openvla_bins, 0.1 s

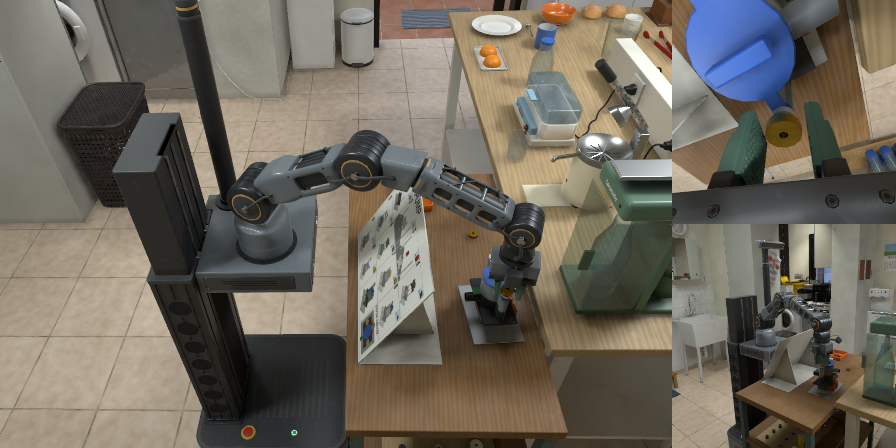R 375 141 1165, 5 73 69, 96 15 -23, 35. Base. Camera 1964, -4 -73 -69

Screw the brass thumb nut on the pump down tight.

128 128 128 126 94 98 95 128 128 128
